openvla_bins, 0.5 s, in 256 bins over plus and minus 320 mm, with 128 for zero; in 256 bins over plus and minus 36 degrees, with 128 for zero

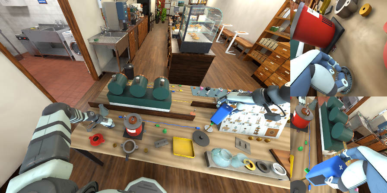R 367 60 450, 1 70 71, -58 -58 57, 35, tips 13 15 104, 20 64 105, 6 64 105, -8 32 49. L -283 244 806, 0 58 81, -100 0 0, 0, tips 14 -30 91, 15 -47 92, 5 -37 59, -8 -34 52. Base. Head 10 45. Camera 1564, 0 -71 -71

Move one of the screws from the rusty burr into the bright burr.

128 128 128 128 128 128 65 128 128 128 128 128 128 128 128 128 128 128 128 128 129 129 131 128 128 0 128 128 128 128 128 128 128 128 128 128 128 128 128 128 128 128 128
